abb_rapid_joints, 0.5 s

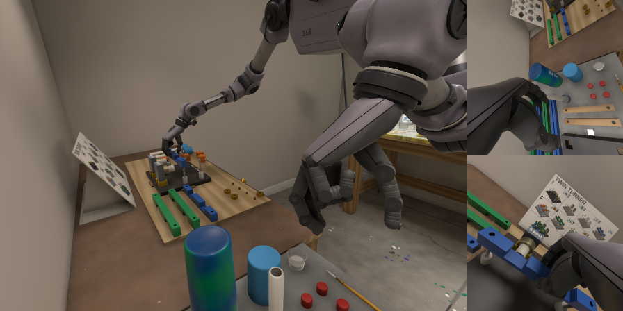R joints -13 47 86 52 -36 -6, 406 -560 139, 1 1 -100, 100 1 1, 18, tips 15 30 124, 22 63 125, 5 63 125, -12 43 56, -28 40 51. L joints 9 20 119 31 -103 -49, 450 343 298, 4 38 -93, -52 80 30, 65, tips 15 -7 125, 24 -86 125, 5 -87 125, -11 -40 66, -27 -37 60. Torso joints 796. Base. Camera 686 470 466, -48 -81 -32, -85 53 -5
T_ROB_R: MoveAbsJ [-13.2,47.1,85.5,52.3,-36.5,-6.3], vmax, fine, tool0;
T_ROB_R: g_MoveTo 17.9;
T_ROB_R: Set_thumb [14.9,30.1,123.7];
T_ROB_R: Set_index [21.9,62.9,125.3];
T_ROB_R: Set_middle [5.0,63.1,125.0];
T_ROB_R: Set_ring [-11.8,43.1,55.6];
T_ROB_R: Set_little [-27.8,40.4,50.7];
T_ROB_L: MoveAbsJ [8.6,20.2,118.7,31.0,-102.8,-49.1], vmax, fine, tool0;
T_ROB_L: g_MoveTo 64.7;
T_ROB_L: Set_thumb [15.1,-7.1,124.6];
T_ROB_L: Set_index [24.1,-86.5,125.3];
T_ROB_L: Set_middle [5.0,-87.3,125.1];
T_ROB_L: Set_ring [-11.3,-40.3,66.0];
T_ROB_L: Set_little [-27.0,-37.5,59.6];
Set_torso [796.1];
Set_base [0.0,0.0,0.0];

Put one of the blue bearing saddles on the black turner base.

T_ROB_R: MoveAbsJ [-9.8,43.3,79.7,53.4,-35.9,-12.7], vmax, fine, tool0;
T_ROB_R: g_MoveTo 3.4;
T_ROB_R: Set_thumb [19.5,59.8,111.0];
T_ROB_R: Set_index [20.9,47.1,119.7];
T_ROB_R: Set_middle [5.0,49.4,118.8];
T_ROB_R: Set_ring [-11.7,43.1,55.5];
T_ROB_R: Set_little [-27.6,40.5,50.6];
T_ROB_L: MoveAbsJ [8.6,20.2,118.7,31.0,-102.8,-49.2], vmax, fine, tool0;
T_ROB_L: g_MoveTo 64.8;
T_ROB_L: Set_thumb [15.3,-7.1,124.5];
T_ROB_L: Set_index [24.5,-86.3,125.6];
T_ROB_L: Set_middle [5.0,-87.8,125.2];
T_ROB_L: Set_ring [-11.3,-40.3,65.3];
T_ROB_L: Set_little [-27.1,-37.2,59.8];
Set_base [-0.1,0.2,0.0];
